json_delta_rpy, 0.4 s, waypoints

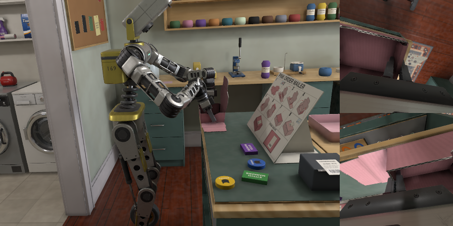R 439 -92 893, 42 1 -91, -2 100 0, 2. L 428 74 898, 0 -1 -100, -3 100 -1, 15. Base. Camera 323 -1507 1375, -7 95 -30, 100 6 -5

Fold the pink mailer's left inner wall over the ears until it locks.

{"right": {"position": {"x": 0.1, "y": 0.5, "z": -0.1}, "rotation": {"roll": 0.0, "pitch": 0.0, "yaw": -0.1}, "grip": 0.00}, "left": {"position": {"x": -0.2, "y": 4.0, "z": 3.4}, "rotation": {"roll": 0.3, "pitch": 0.0, "yaw": 0.0}, "grip": 0.04}}
